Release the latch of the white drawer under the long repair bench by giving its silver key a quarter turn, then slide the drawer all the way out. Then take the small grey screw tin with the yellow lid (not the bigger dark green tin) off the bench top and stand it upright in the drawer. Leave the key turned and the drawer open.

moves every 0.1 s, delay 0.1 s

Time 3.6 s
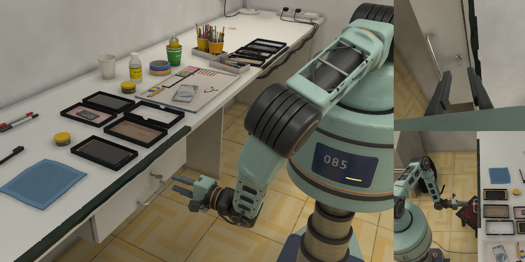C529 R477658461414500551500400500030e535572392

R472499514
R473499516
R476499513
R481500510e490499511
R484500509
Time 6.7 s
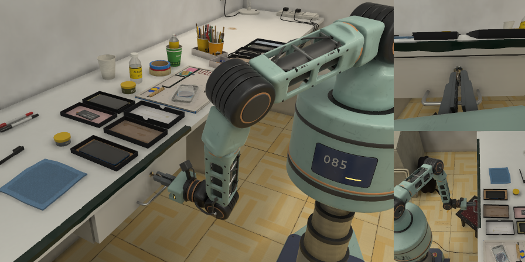C529 R463658470415500552552488585005e518567413

hold
R499497498497499502500
hold
R499497498498499501500
R499497498498499501516
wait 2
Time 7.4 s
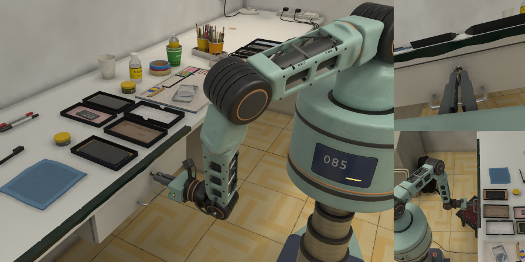C529 R463658470415500552552502585005e517567415

hold
hold
hold
R502500500
R510500495e501499498
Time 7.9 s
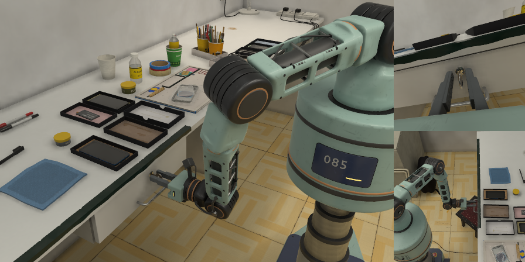C529 R463657469414500551551504586022e517566415

R520500489500500499500e504500493
R528501483503499496500e507497487
R530502480506498491500e509494483
R521504483513496481500
R510506487518494472500
